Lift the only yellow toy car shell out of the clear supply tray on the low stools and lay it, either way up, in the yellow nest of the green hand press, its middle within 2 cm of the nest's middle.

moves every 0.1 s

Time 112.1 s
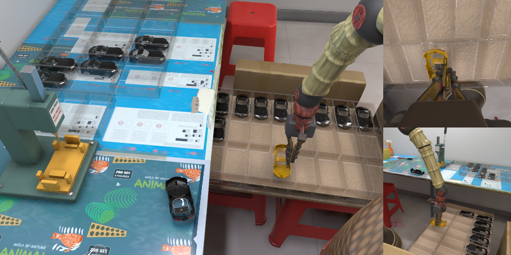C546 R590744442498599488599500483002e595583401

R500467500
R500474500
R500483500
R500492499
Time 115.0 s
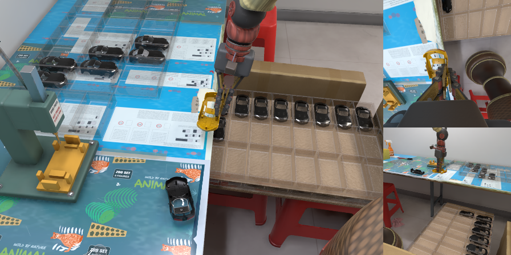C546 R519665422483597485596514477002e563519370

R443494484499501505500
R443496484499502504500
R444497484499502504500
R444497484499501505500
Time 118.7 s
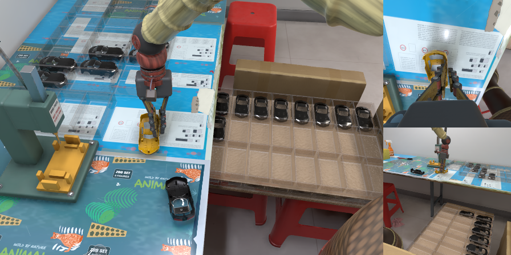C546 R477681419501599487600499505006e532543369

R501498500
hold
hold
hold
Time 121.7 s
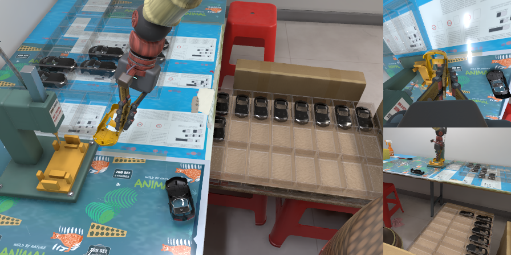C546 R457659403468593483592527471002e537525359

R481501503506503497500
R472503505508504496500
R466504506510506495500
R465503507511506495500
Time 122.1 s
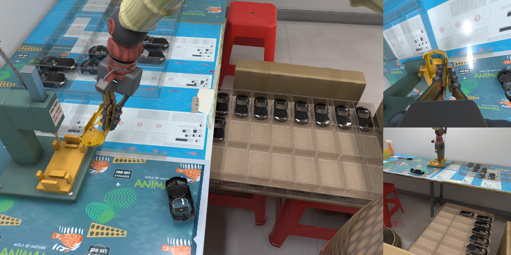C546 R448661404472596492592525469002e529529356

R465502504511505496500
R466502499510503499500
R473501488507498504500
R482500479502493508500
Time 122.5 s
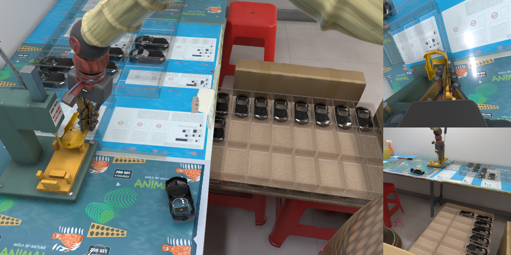C546 R434663405476597507591525467002e521534351

R491500475497489510500
R494501475492487510500
R495503478489487509500
R494504481487487507500
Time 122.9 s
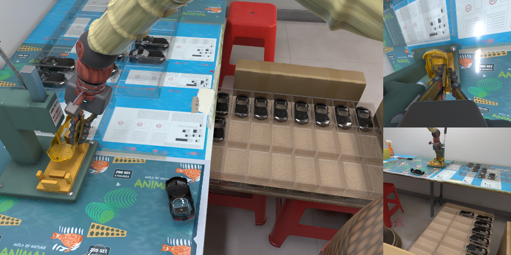C546 R428664394463593495592535481002e522534351

R495504484488488506500
R496504486489490506500
R498506490492493505500
R500509493495496503500
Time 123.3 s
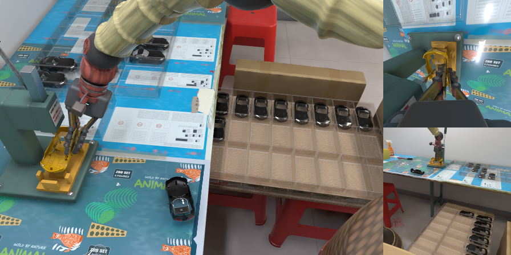C546 R426667389459589478591539487002e522541355

R501510496498498501500
R501510498
R501508499
R502506499500500501510
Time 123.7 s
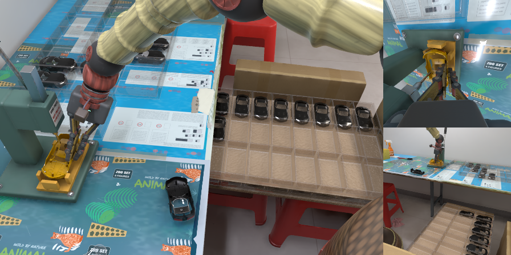C546 R425672388459587474591540489002e521545356

R502503499500500500506
hold
hold
hold
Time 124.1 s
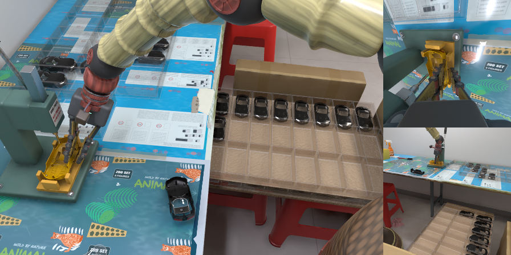C546 R426674388459587474591539489013e520546357

R502497500
hold
hold
hold
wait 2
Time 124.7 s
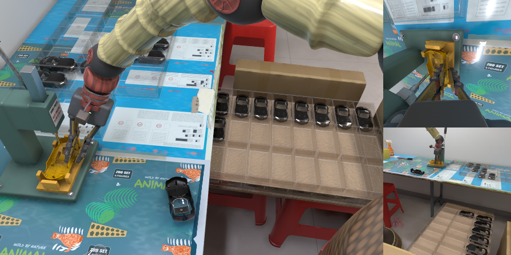C546 R426673388459587474591539489012e520546357

R501493501
R502486503
R505477505
R512473507500500501540
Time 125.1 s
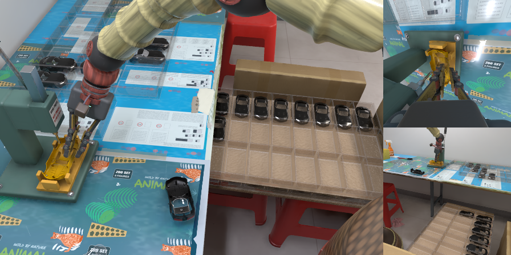C546 R427668389459587474591540489012e522543357

R526470508500500501540
R540470509500500500540
R549471510500500499540
R552474510500500499540
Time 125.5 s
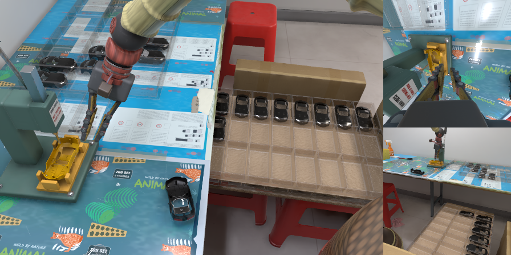C546 R442657393458587474591540489020e531530357

R548478508499499500540
R541481507499499500540
R529487505500500499540
R519491503500500499540
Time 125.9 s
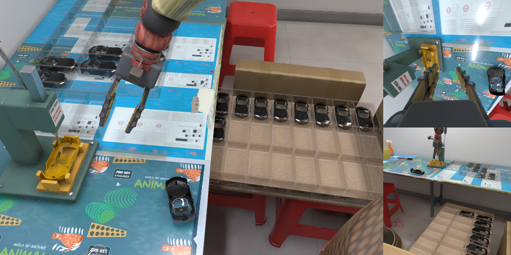C546 R457650396458587474591540489055e541521357

R510495501500500499540
R504497500499500499540
R501498500500500500540
R501499500500499500540
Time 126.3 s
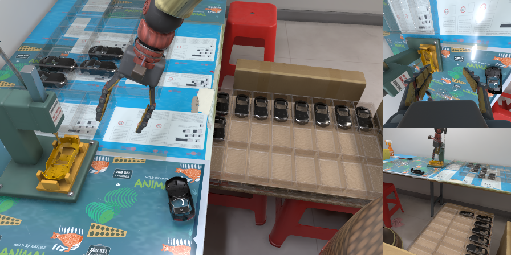C546 R458650396459587474591540489091e542520357

R502498499500499500540
R502498499500500500537
hold
R501498500
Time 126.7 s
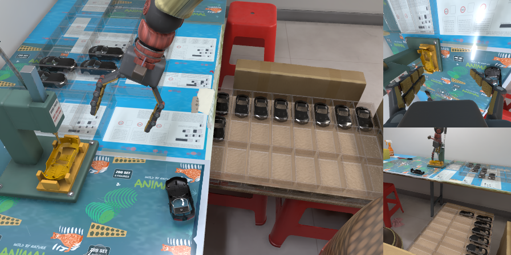C546 R458650396459587474591540489126e542520357

hold
hold
hold
hold
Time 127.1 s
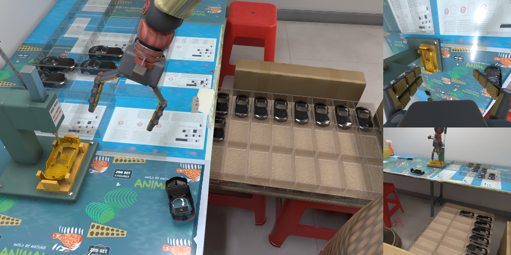C546 R458650396459587474591540489132e542520357

hold
hold
hold
hold
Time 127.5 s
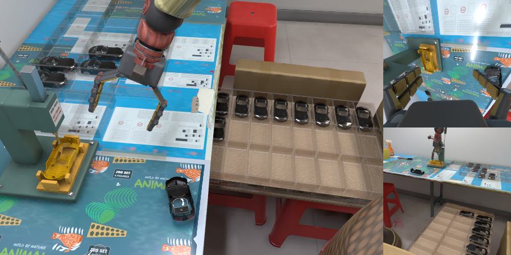C546 R458650396459587474591540489132e542520357

done
